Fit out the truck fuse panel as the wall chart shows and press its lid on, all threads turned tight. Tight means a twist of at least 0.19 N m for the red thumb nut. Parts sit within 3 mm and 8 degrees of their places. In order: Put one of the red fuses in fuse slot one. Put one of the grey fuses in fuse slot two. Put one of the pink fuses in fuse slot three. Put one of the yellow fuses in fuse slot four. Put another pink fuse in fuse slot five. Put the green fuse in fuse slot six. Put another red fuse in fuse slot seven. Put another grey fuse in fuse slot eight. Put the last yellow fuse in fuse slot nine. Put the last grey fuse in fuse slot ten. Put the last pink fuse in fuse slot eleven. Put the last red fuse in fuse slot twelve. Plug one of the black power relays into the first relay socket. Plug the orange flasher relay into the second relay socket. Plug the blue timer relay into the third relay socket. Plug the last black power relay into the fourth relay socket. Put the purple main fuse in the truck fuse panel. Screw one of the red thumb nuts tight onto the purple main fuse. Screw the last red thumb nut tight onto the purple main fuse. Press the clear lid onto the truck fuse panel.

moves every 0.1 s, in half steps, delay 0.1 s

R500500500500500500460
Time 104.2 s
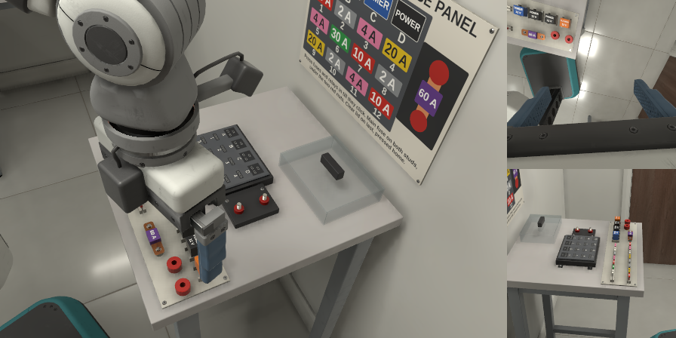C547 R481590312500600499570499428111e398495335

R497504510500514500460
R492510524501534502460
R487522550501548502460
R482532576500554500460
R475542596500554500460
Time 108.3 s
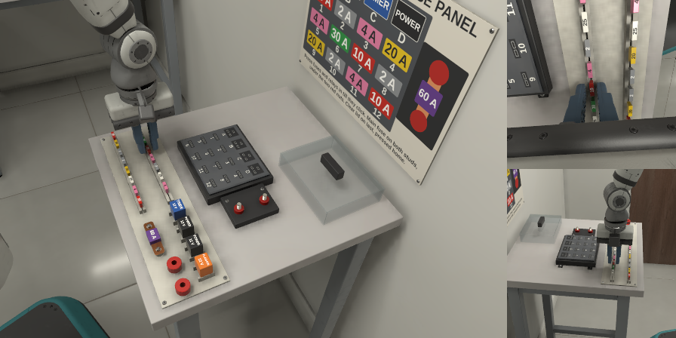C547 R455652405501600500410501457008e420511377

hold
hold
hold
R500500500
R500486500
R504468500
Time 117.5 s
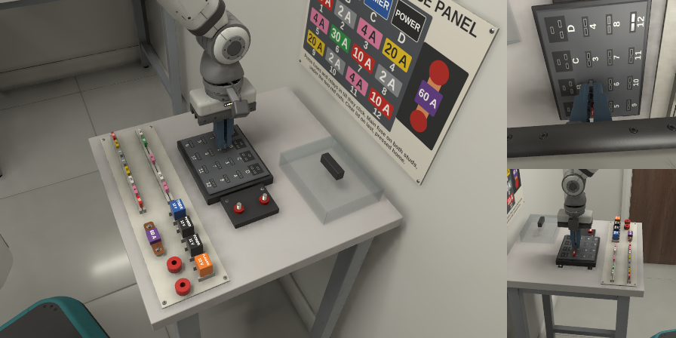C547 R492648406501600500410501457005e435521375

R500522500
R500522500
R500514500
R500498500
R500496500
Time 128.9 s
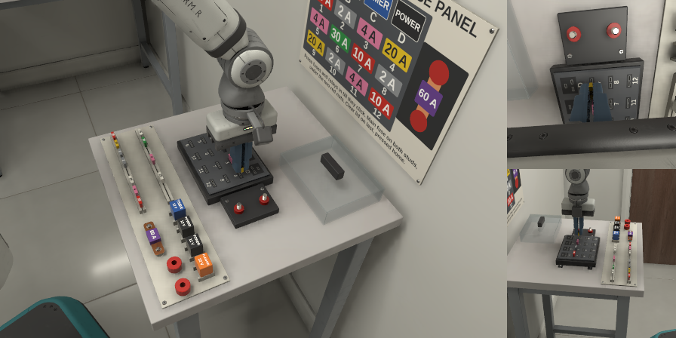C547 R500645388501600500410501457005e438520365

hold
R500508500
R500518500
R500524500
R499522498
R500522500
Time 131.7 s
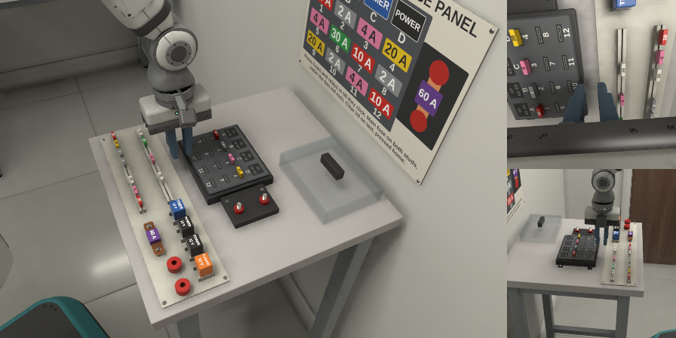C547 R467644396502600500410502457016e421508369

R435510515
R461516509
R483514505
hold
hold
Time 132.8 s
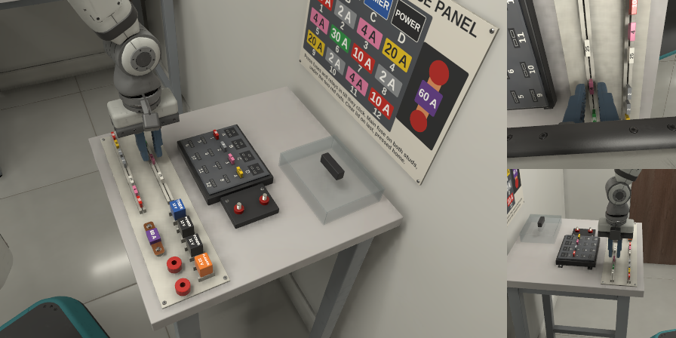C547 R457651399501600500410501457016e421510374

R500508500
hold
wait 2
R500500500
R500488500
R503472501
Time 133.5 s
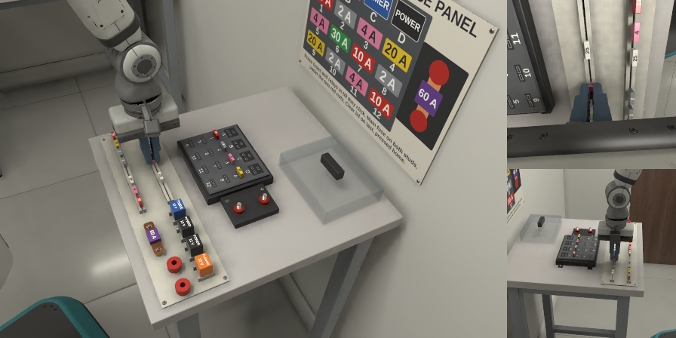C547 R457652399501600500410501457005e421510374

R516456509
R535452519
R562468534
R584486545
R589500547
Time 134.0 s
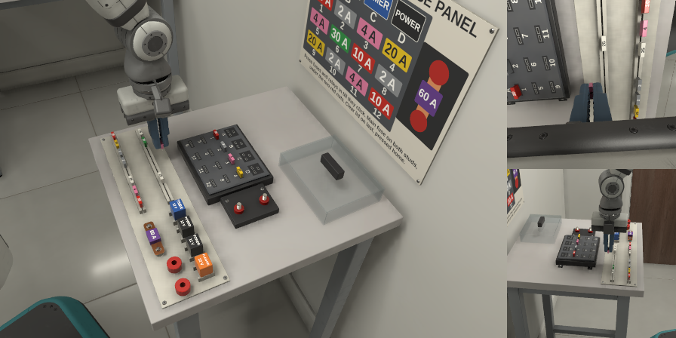C547 R466643404501600500410501457005e421510373

R581504542
R557508529
R533514517
R514512508
hold
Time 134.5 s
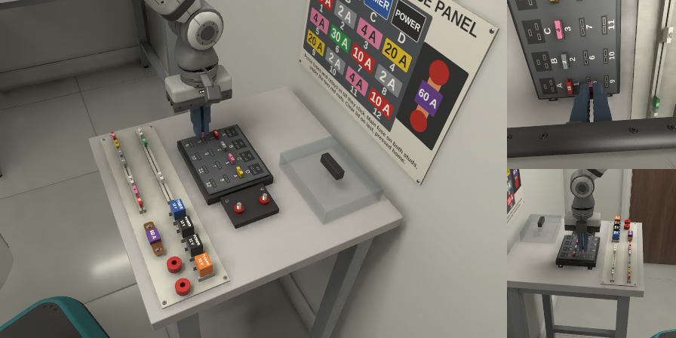C547 R481645411501600500410501457005e429517377

hold
hold
R500508500
R500516500
R500522500
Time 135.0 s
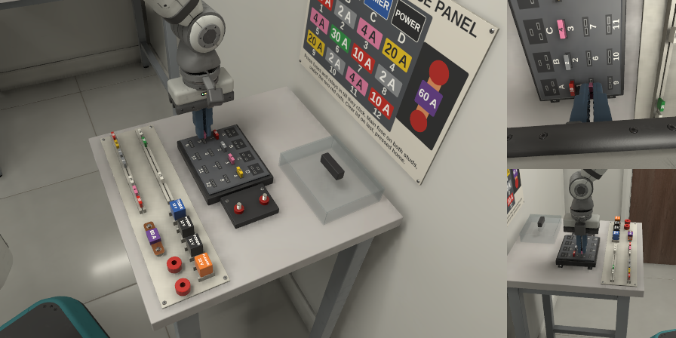C547 R482647411501600500410501457005e430518378

R500520500
R500522500
R500522500
R500512500
R500498500
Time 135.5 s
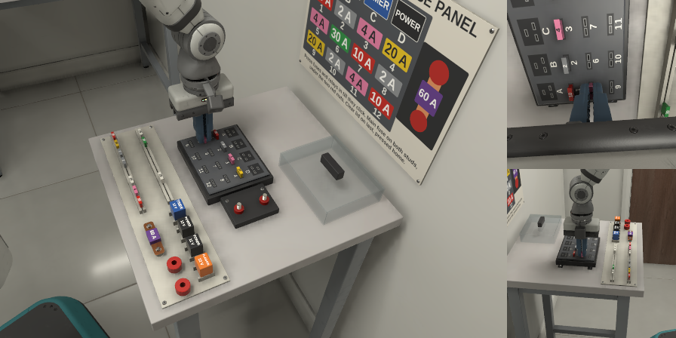C547 R482649411501600500410501457005e431519378

hold
hold
R500498500500500500511
hold
hold
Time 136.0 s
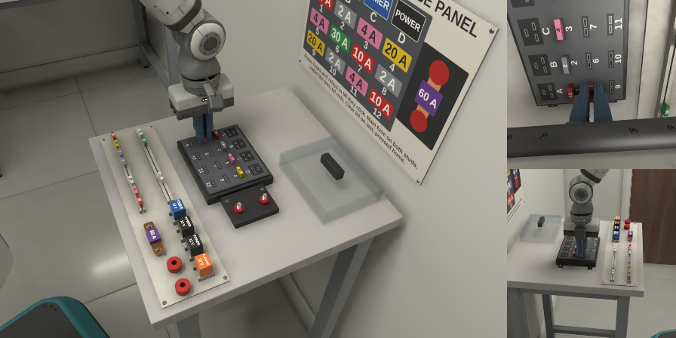C547 R482649412501600500410501457015e431519378

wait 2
R500496500
R498484501
R494474500
R470472499
R441478497
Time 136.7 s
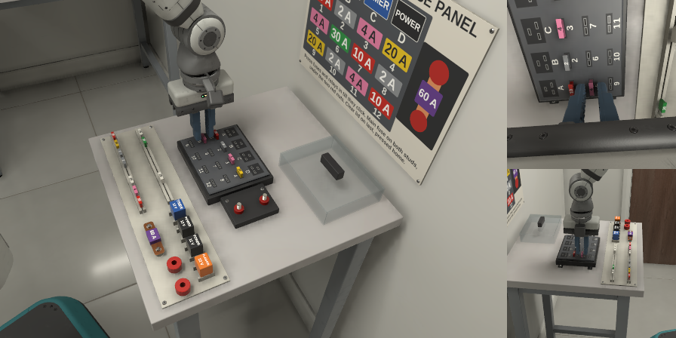C547 R481646412501600500410501457016e428516377

R412488496
R400496496
R400502496
R411504498
R437510497
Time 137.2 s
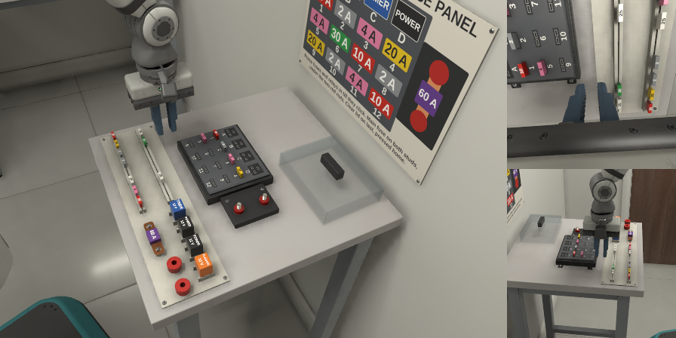C547 R459644411501600500410501457016e415508376

R463516499
R485514499
hold
hold
hold
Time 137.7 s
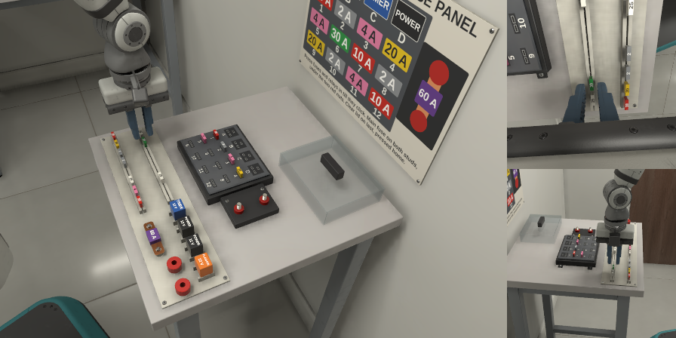C547 R452646411501600500410501457016e414508377

hold
R500510500
R500522500
R500530500
R500528500500500500485
R500518500
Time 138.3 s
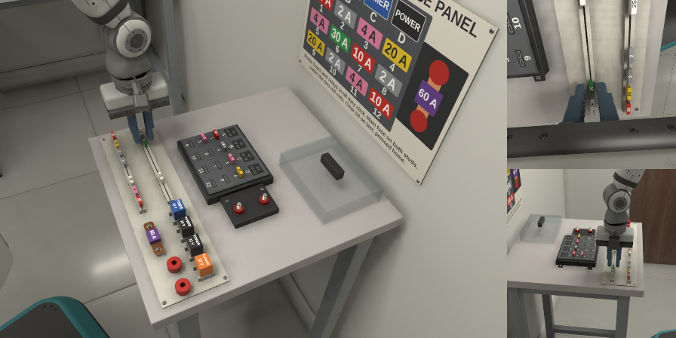C547 R452651411501600500410501457016e417511380

R500508500
hold
hold
hold
R500498500
R500482500
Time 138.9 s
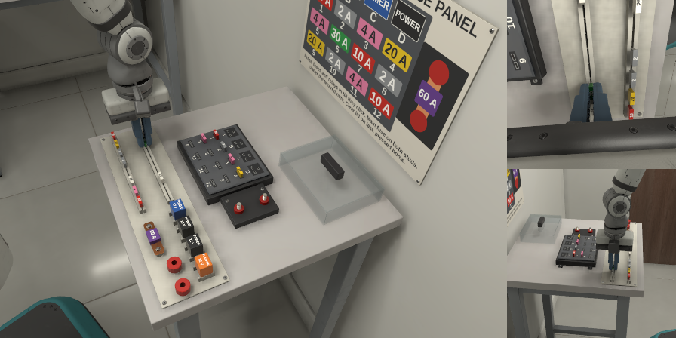C547 R452652411501600500410501457005e418512381

R504466499
R529454493
R557456486
R569472484
R565490485
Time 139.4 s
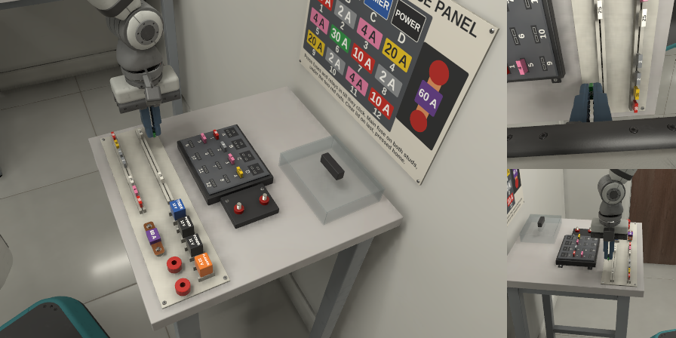C547 R461643409501600501410501457005e417509375

R561500487
R565502485
R579500482
R588502478
R577508483
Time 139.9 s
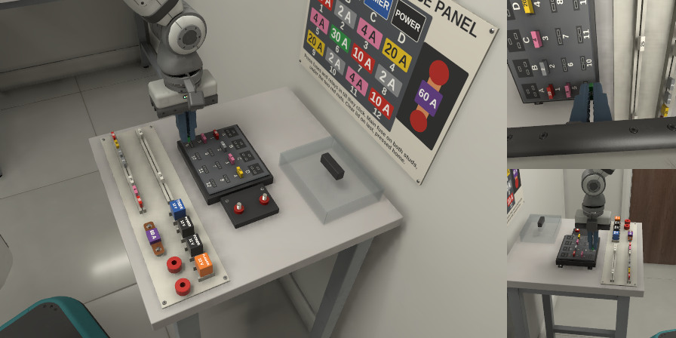C547 R479643405501600500410501457005e427514373

R549514487
R521512494
hold
R500500500
hold
hold
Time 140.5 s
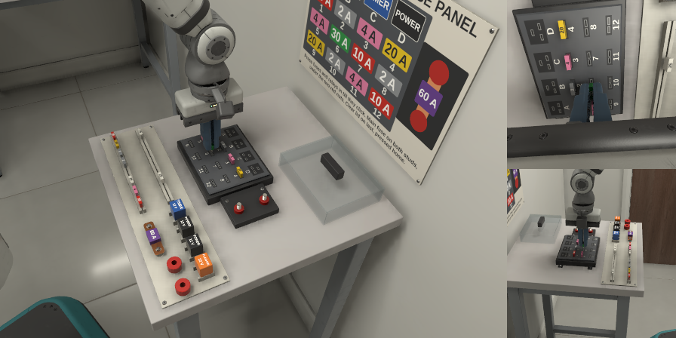C547 R486645403501600500410501457005e431516373

R500508500
R500518500
R500522500
R500522500
R498520501
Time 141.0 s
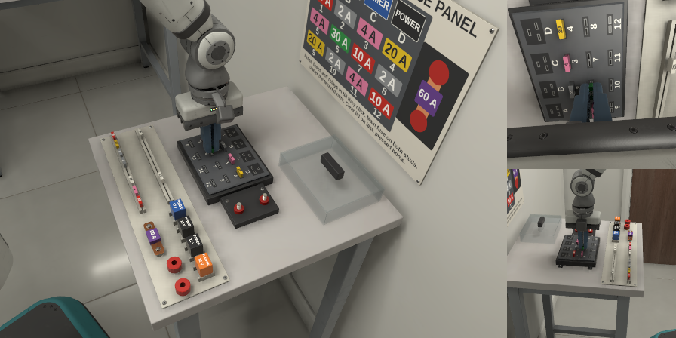C547 R486648403501600500410501457005e433518374

R498522501
R500512500
R500496500
hold
hold
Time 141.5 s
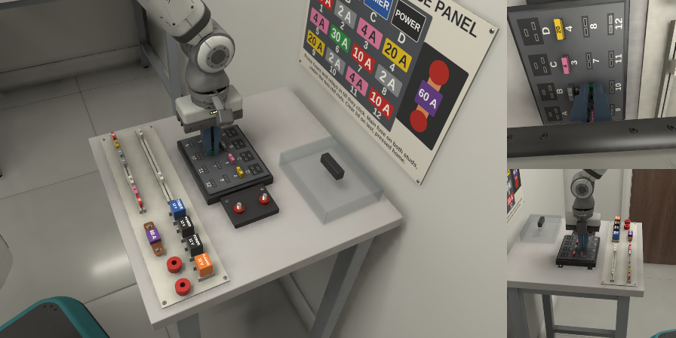C547 R486649403501600500410501457005e433519374

R500498500500500500511
hold
hold
hold
hold
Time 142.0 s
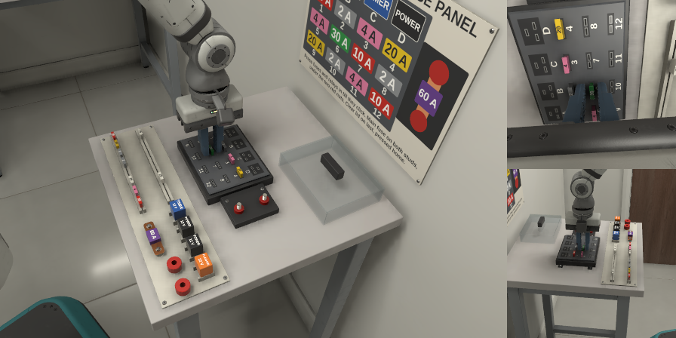C547 R486649403501600500410501457016e433518374

R500496500
R500484500
R494472496
R475470475
R453476452
R437488432
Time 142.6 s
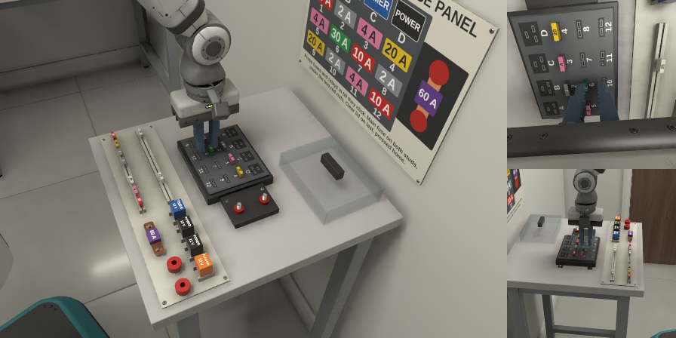C547 R481644398501600500410501457016e428513370

R427496423
R422502421
R422502421
R428502425
R435502433
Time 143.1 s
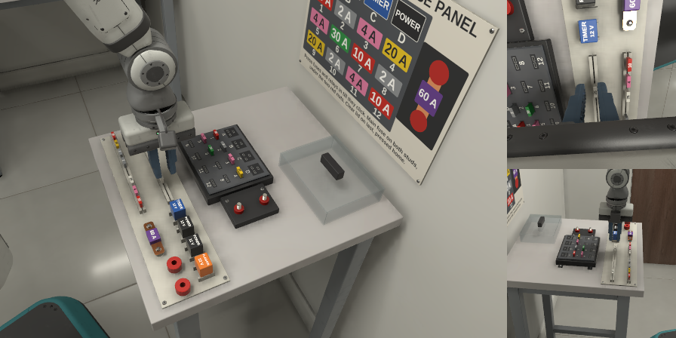C547 R463644379501600500410501457016e418505360

R453508452
R471516470
R489514487
hold
hold
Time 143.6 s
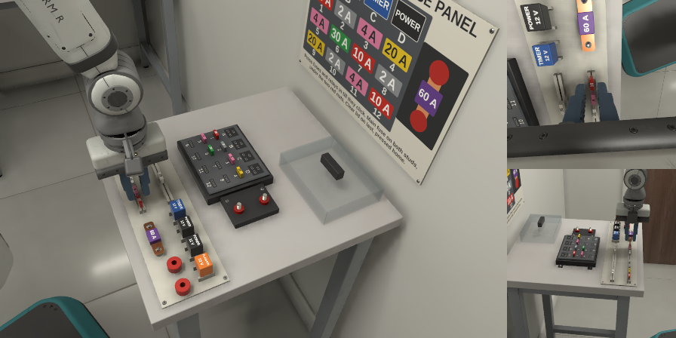C547 R456646372501600500410501457016e417504357

R500510500
R500522500
R500530500
R500528500500500500485
R500518500
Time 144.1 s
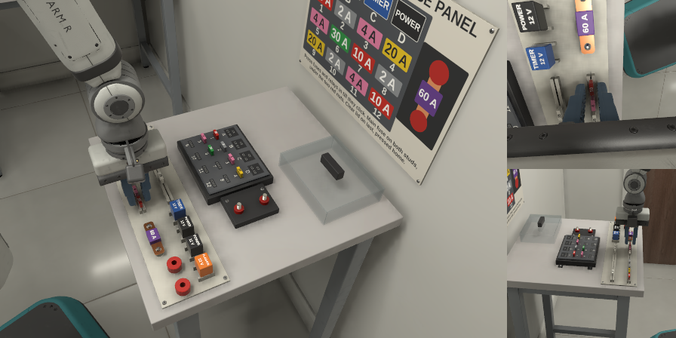C547 R456651372500600500410500457016e422506359

R500508500
hold
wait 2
R500498500
R500486500
R503470503
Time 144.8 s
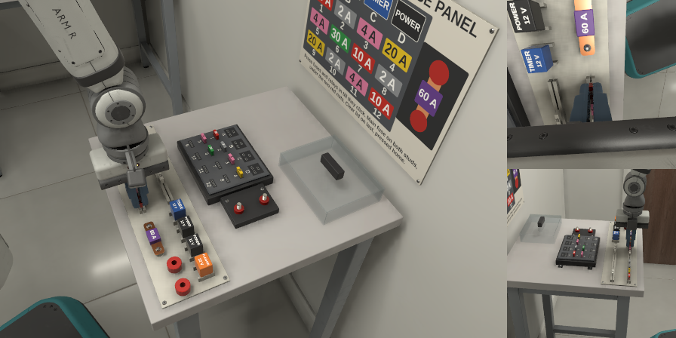C547 R456652372501600500410501457005e422506359

R518456512
R538454526
R566468543
R584488555
R595500562
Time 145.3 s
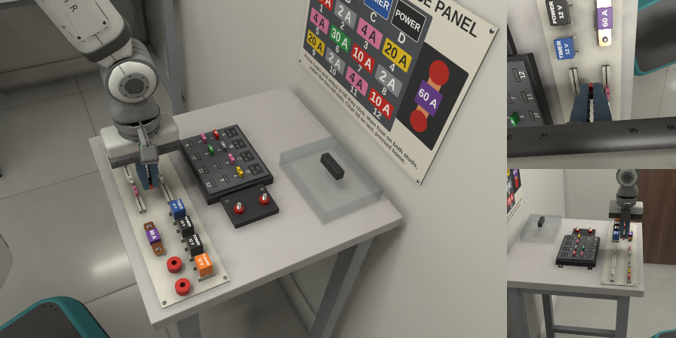C547 R465643378501600500410501457005e420506360

R595502562
R588500556
R578502551
R556508538
R533514524
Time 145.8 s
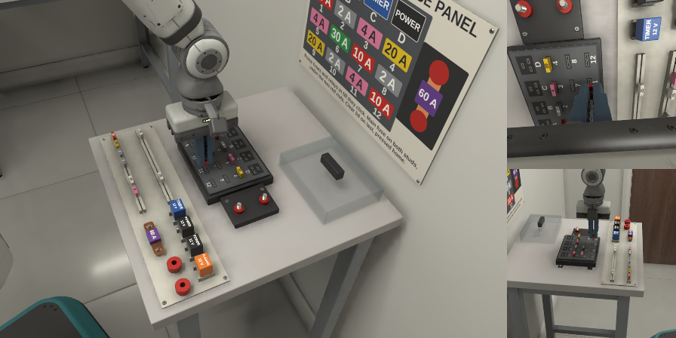C547 R487644392500600500410500457005e432515367

R514512508
R505504502
hold
hold
R500508500
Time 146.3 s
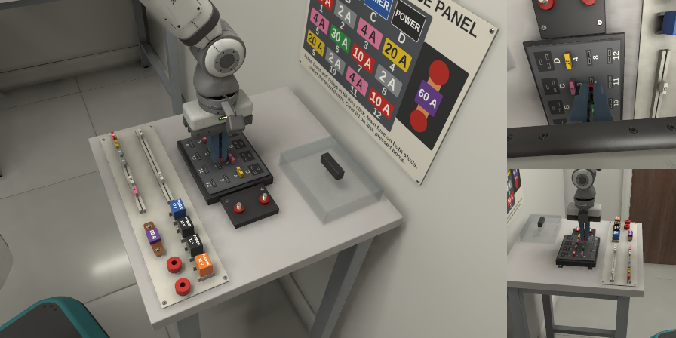C547 R490645394501600500410501457005e433516368

R499518498
R499524498
R500522500
R500522500
R500522500
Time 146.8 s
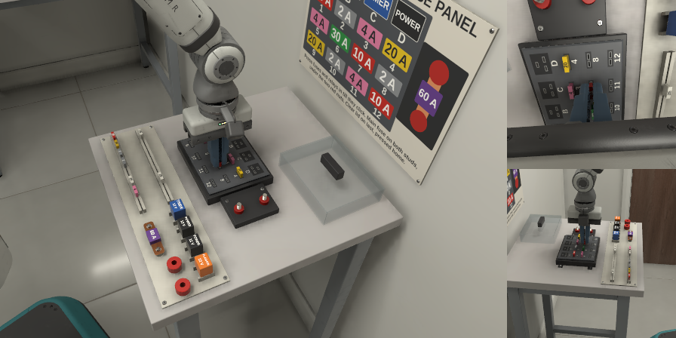C547 R490649394501600500410501457005e435518369

R500510500
R500498500
R500496500
hold
hold
R500498500500500500511
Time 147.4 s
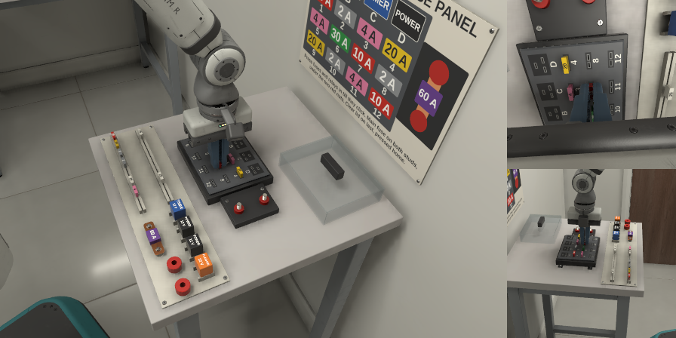C547 R490649394501600500410500457005e435518369

hold
hold
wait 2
R500496500
R498482501
R492470501
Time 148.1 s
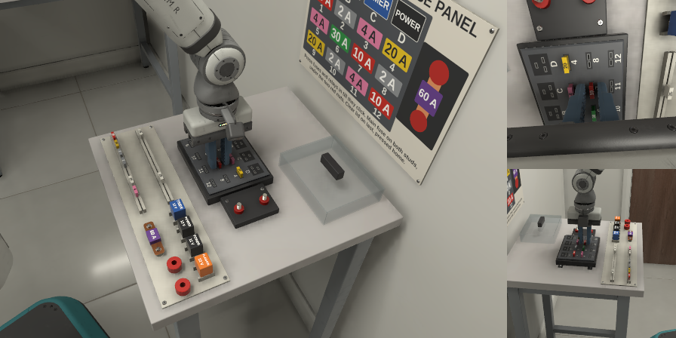C547 R490649394501600500410500457016e435518369

R461470500
R430480502
R403490504
R388498505
R383502503500500500500
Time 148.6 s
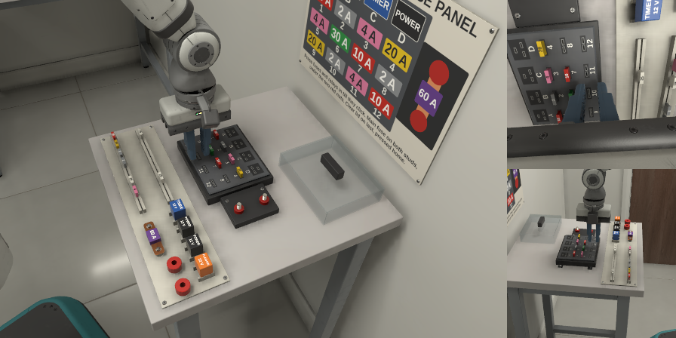C547 R475643395501600500410501457016e423509368

R385502502
R392500504
R403502504
R430510502
R457516500
